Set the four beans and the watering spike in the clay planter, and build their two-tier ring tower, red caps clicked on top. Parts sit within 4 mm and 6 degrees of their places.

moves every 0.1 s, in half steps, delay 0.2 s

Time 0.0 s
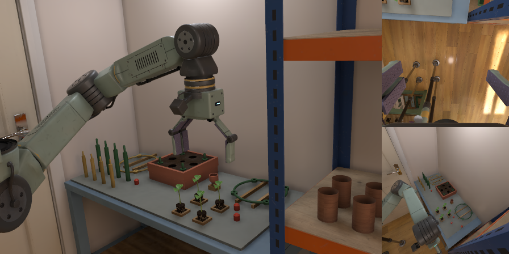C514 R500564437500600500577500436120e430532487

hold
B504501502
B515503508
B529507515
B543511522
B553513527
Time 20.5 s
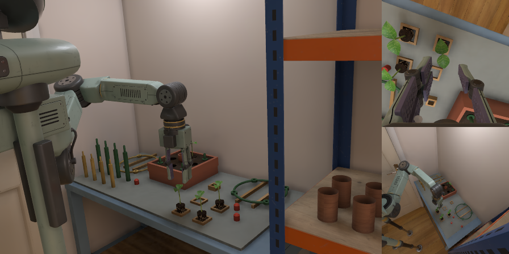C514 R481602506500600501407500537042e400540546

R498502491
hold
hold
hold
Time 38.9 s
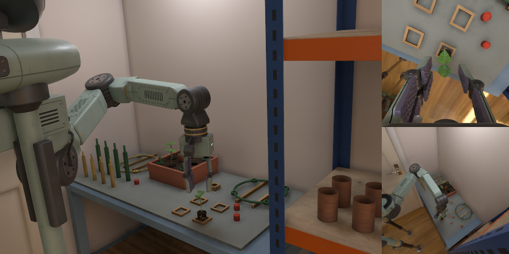C514 R496603489500600500595500470042e424539544

R500548503
R500558500
R500560500
R500552500
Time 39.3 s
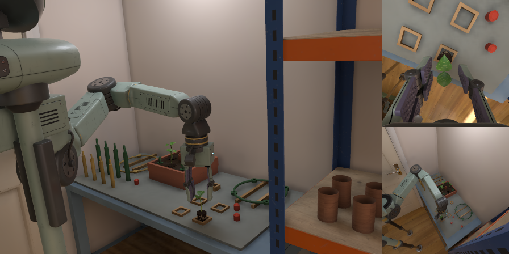C514 R496612490500600500595500470042e426543545

R500540500
R500524500
R500512500499498498480
hold
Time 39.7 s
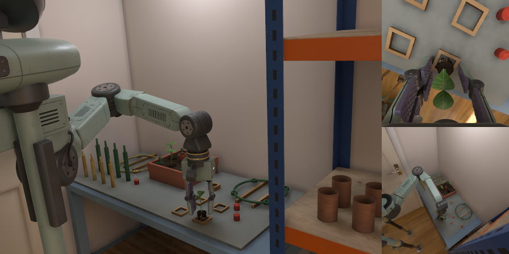C514 R497621490500600500595500470042e427547546

R500504503500500500500
hold
hold
hold
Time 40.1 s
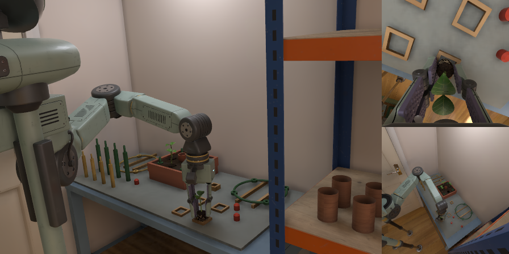C514 R496622490500600500595500470026e427548546

hold
R500492500
R500480500
R500462503
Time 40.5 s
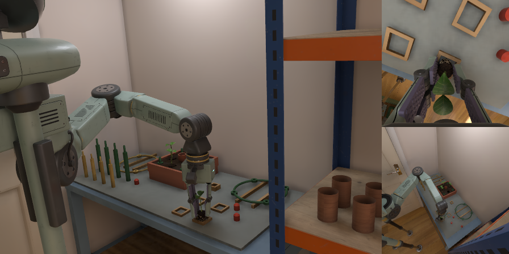C514 R496621490500600500595500470023e426548546

R501450510500502500500
R499442527500504500500
R498442544500508500500
R497454564500510500500
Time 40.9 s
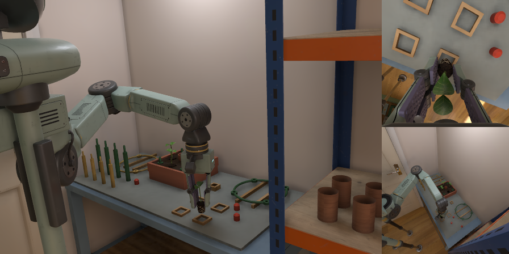C514 R496612492500600500595500469023e423544546

R495468580500514500500
R496480596500516500500
R496486603500516500500
R497488608501518502500
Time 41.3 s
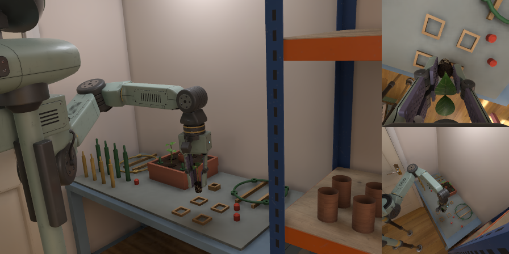C514 R496604508501600499592499460023e413544547

R496488606501518502500
R495490605500518500500
R493490606502518499500
R496490606503518500500
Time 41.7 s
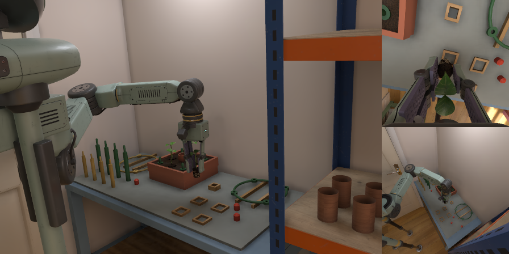C514 R495602531500600499586499449023e406547549

R496492606503518500500
R497504598500516500500
R496514593500514500500
R497520576502514499500
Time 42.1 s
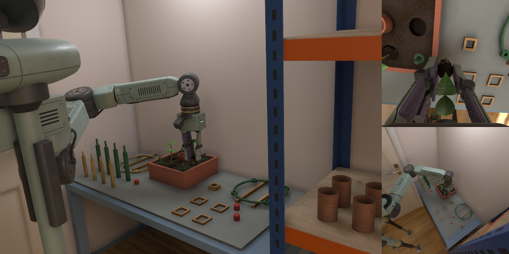C514 R493600553500600499579499438023e404550549

R498522559503512500500
R500520540
R502516524503504500500
R501508510
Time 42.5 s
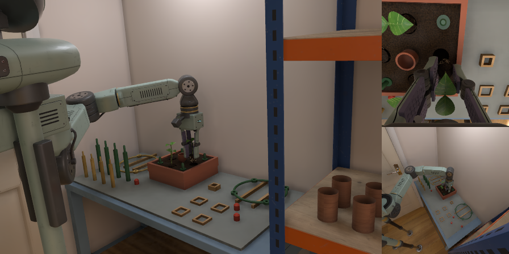C514 R493605566499600499574500432023e405553550

R500502503
R500500500
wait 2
R500504500
R500510500
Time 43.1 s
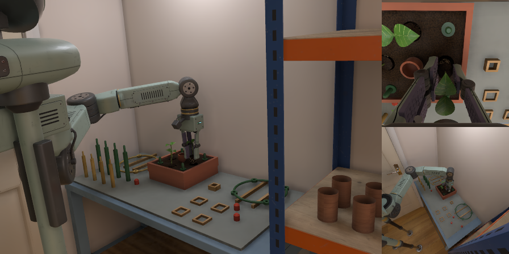C514 R493606568500600500573500431023e405554550

R500518500
R500524500
R500522500
R502516499
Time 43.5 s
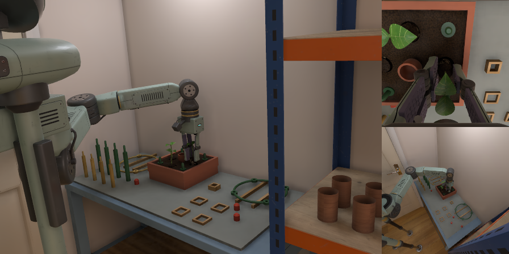C514 R493609568500600500573500432023e404555550

hold
hold
hold
R500500500499500498508
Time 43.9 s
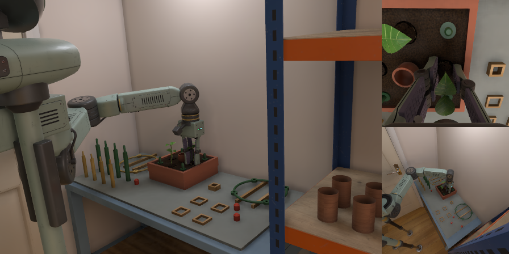C514 R493611567500600500573500432023e404556550

hold
R498500501500500500500
hold
R500494500
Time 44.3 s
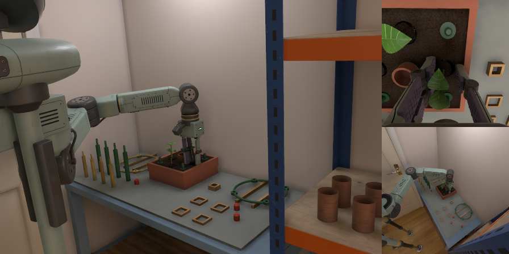C514 R493611568500600500573500432031e404557550

R500484500
R499466498
R497444500
R494426502
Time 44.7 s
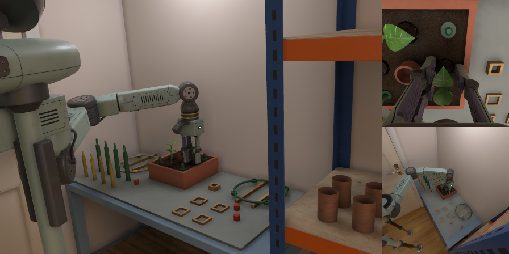C514 R493608567500600500573500431031e404555550

R489412502
R476414502500498500500
R460428505500496500500
R437452509500494500500
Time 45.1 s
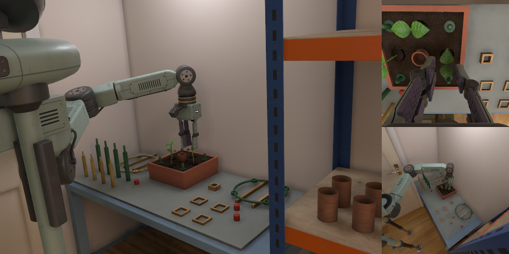C514 R490591568500600500573500432031e403547548

R414474513498492501500
R398492514498492501500
R391502514500492500500
R388506514500490500500
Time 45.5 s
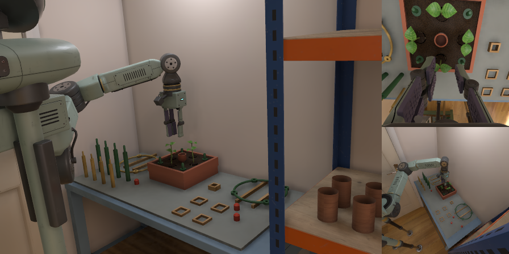C514 R474584570500600500577500436031e389544546

R388506514498490501500
R391508514498490501500
R390510516498490501500e414504461
R401510514498492501500e426482453
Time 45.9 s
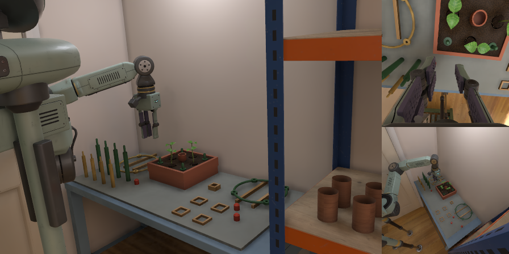C514 R450585573501600500581500441031e368546540

R414512510498494501500e437478454
R438512508500496500500e457492468
R460510505501496502500e472504482
R479508503
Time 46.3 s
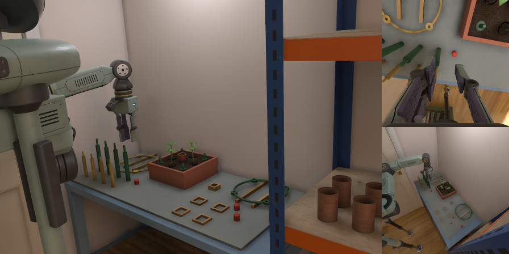C514 R432588575501600500584499445031e354544531

hold
hold
hold
R501508502
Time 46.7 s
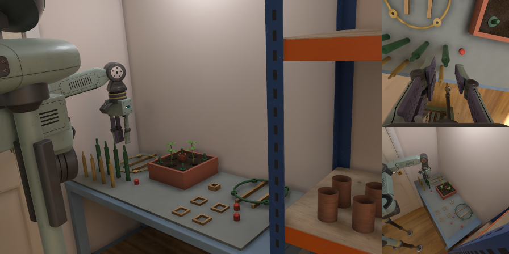C514 R429589575500600500584500446031e353545530

R500518500
R500532500
R500542500
R500550500
R500554500
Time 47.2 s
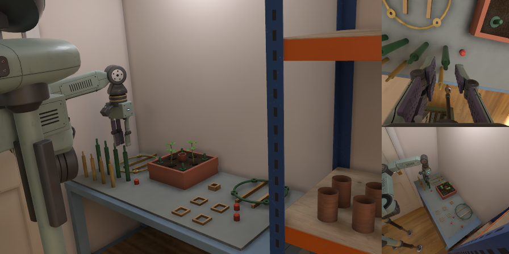C514 R429593576500600500584500446031e352548531

R502548499
R500536500
R500522500
R500510500500500500479
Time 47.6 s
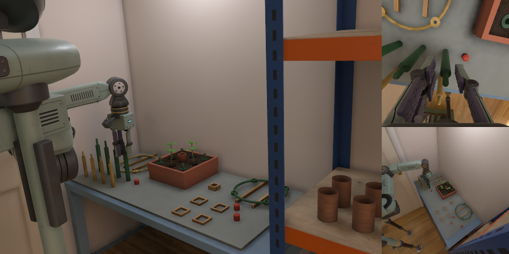C514 R429604575500600500584500446031e351553531

R500504500
R500502500
R500502500
hold
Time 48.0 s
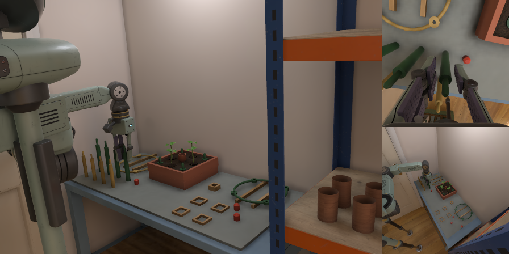C514 R429606576500600500584500446023e351554531

hold
hold
hold
R500490500
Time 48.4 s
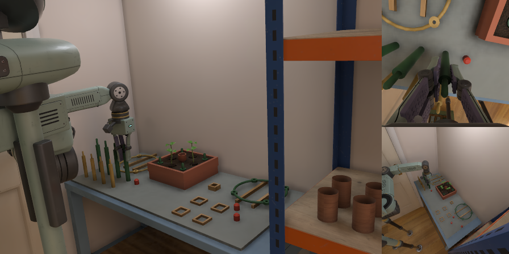C514 R429606576500600500584500446015e351554531

R500478500
R503460500
R506444500
R517432501
R530428501
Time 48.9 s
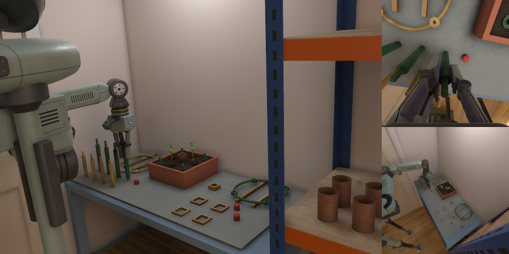C514 R430600576500600500584500446015e352550531

R551432501
R568438502
R586448502
R596456502
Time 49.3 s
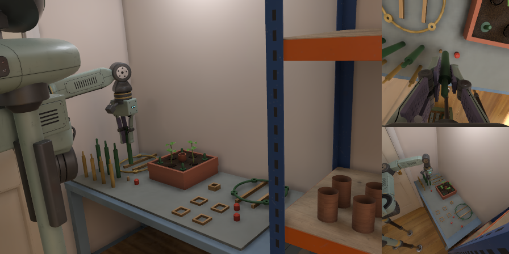C514 R436587576500600500584500446015e358544534

R600462503
R599466502
R602468502
R605474502
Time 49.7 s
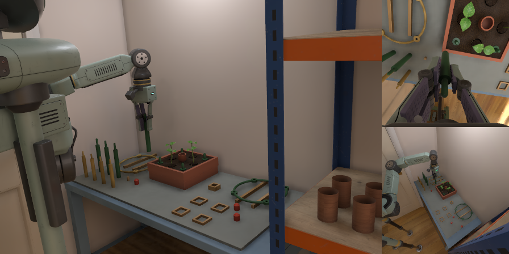C514 R455577576500600500584500446015e375538540

R605478502
R605484502
R602492502501500502500
R595504503
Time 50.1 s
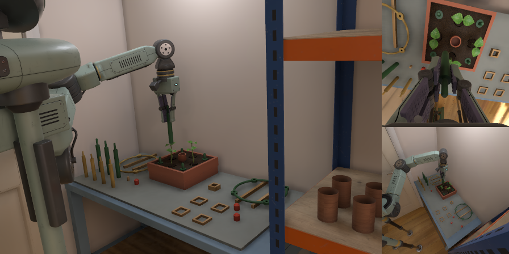C514 R479571577500600499584500446015e402534544

R580522505
R564540503
R547550502
R531552502
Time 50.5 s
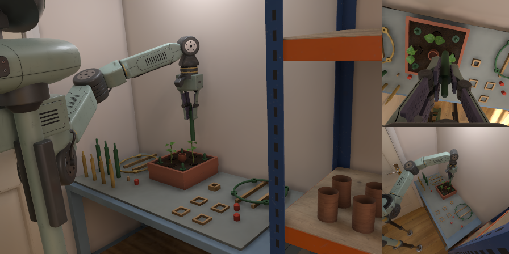C514 R496572577498600500584501446015e417535544

R517542501
R508530501
hold
hold
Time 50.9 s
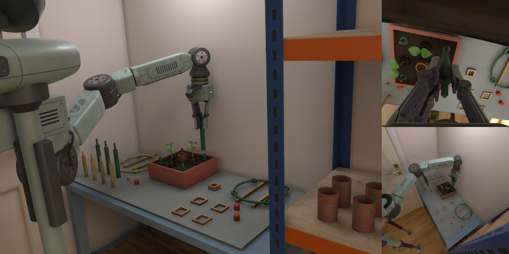C514 R504582578499600500584501446015e422540545

R500500500
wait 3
R500502500
R500504500
R500508500
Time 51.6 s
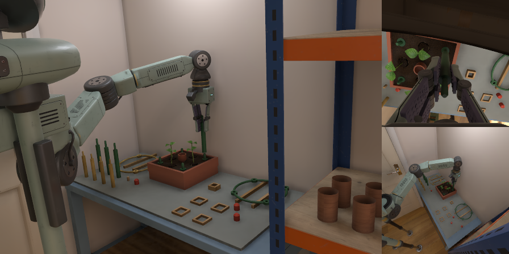C514 R504584578499600500584501446015e422541545

R498510501
R498510501
R500510500
R500512500
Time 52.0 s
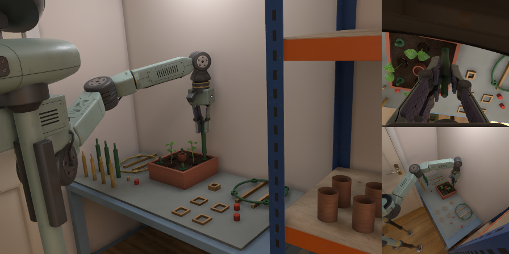C514 R504585578499600500584501446015e422542545

R500512500
R500512500
R500512500
R500512500
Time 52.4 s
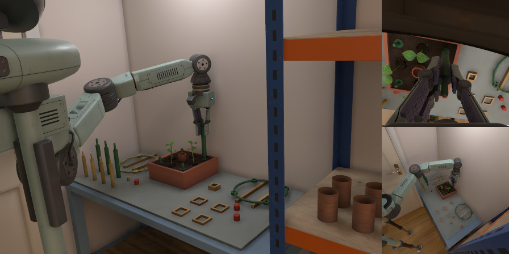C514 R504588578499600500584501446015e422543546

R500512500
R500508500
hold
hold
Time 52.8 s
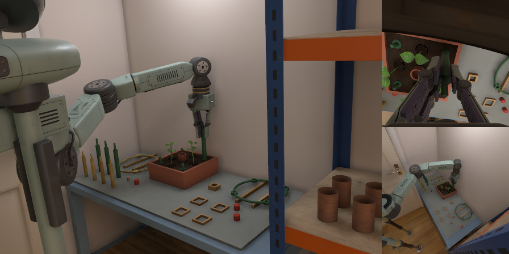C514 R504590578499600500584501446015e421544546

R500500500500500497511
hold
R500500500500500500500
hold
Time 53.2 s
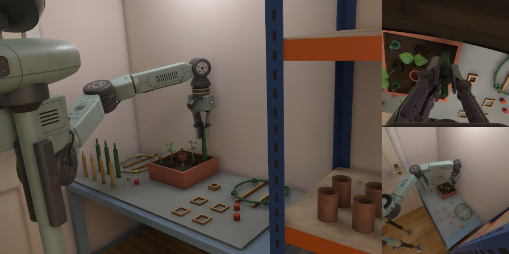C514 R504590578500600500584500446019e420544547

hold
hold
R500496500
R500488500
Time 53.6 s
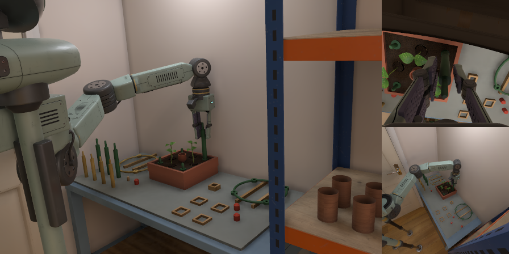C514 R504590578500600500584500446026e421544546

R499472498500500500506
R497452500
R496432501
R489416502500498500500
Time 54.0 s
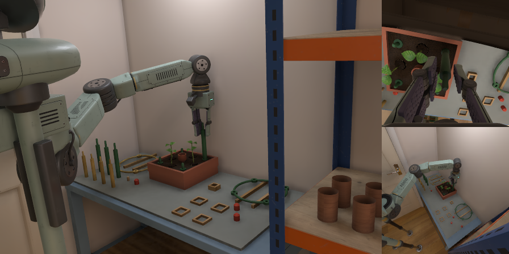C514 R504585578500600500584500446032e421542545

R479416503
R459432504500496500500e475460490
R441462505500492500500
R418490509500490500500
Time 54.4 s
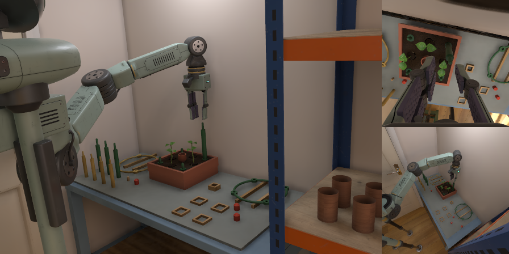C514 R499568578500600500585500447032e420534543

R406512510500490500500
R397526512500488500500
R396532511498488501500
R393532510497488500500
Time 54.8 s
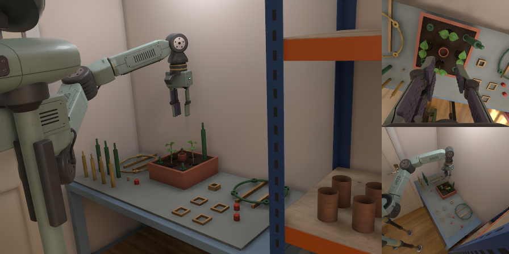C514 R483568580500600501588500453032e406532543

R390532510497486500500
R393532510498486501500
R393532510500488500500
R393532510500488500500
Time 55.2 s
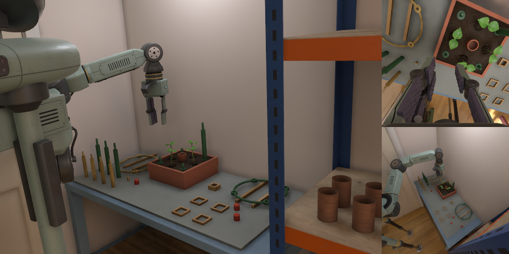C514 R457576582500600500593500463032e379536541

R393532510498488501500e418512465
R396532511498488501500
R397532509498488501500
R411528507500490500500
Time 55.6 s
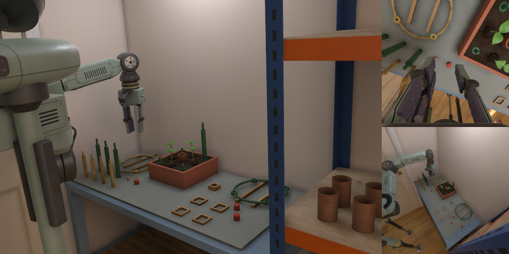C514 R435583584500600500596500472032e361540534

R431522506500492500500
R454514505
R471510503498496501500
R489504502
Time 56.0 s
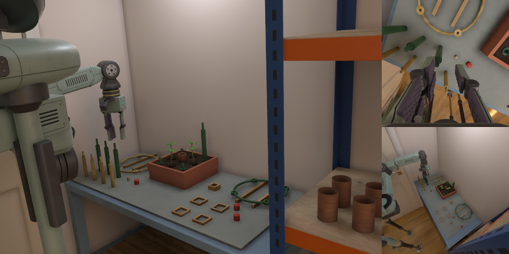C514 R421588585501600500597499477032e352543529

hold
hold
R500508500
R500518500
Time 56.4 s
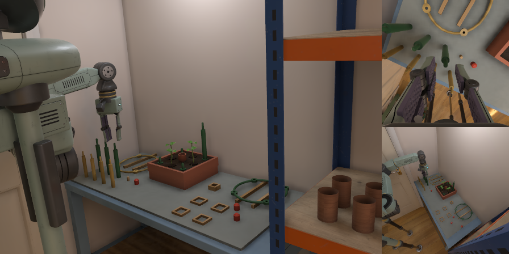C514 R418588586500600500598499478032e350543528

R500532500
R502544499
R502554499
R501556502
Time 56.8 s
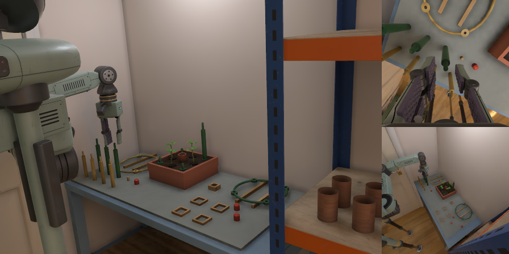C514 R418594586500600500598500478032e349546528

R501546502
R500538500
R500522500
R500510500501500502479
